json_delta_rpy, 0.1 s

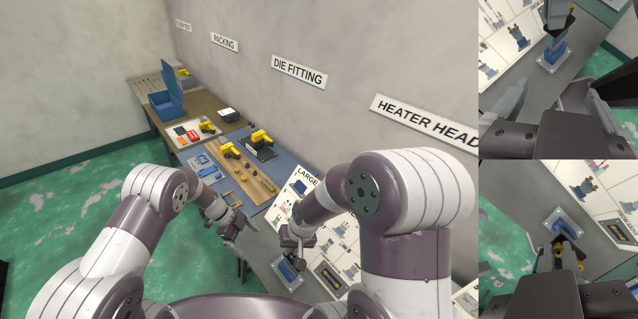R 287 -160 169, 2 2 -100, -1 -100 -2, 16. L 317 -32 151, -29 -63 -72, -91 42 0, 94. Base. Camera 24 0 813, 73 1 -69, 1 -100 0

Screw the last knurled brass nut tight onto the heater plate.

{"right": {"rotation": {"roll": 0.1, "pitch": 0.3, "yaw": -12.0}, "grip": 0.00}}
